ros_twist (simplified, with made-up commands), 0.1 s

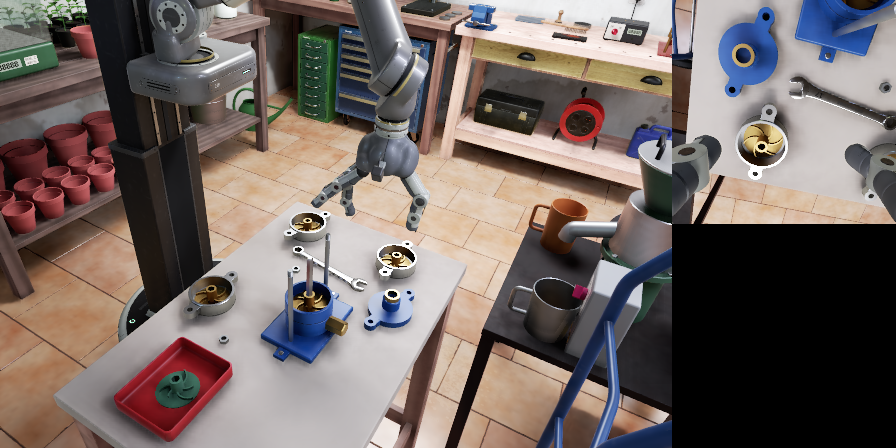R 655 -179 179, 0 0 -100, -100 -9 0, 105, tips 0 -65 176, 30 124 157, 0 63 178, -30 123 159. Camera 890 -948 713, -32 75 -58, 90 42 5

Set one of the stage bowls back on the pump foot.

twist: {linear: {x: 0.059, y: 0.157, z: -0.164}, angular: {x: -0.01, y: 0.01, z: -0.32}}
gripper: {position: 0.105}
thumb: {thumb_x: 0.000, thumb_y: 0.000, thumb_z: 0.000}
index: {index_x: 0.000, index_y: 0.000, index_z: 0.000}
middle: {middle_x: 0.000, middle_y: 0.000, middle_z: 0.000}
ring: {ring_x: 0.000, ring_y: 0.000, ring_z: 0.000}
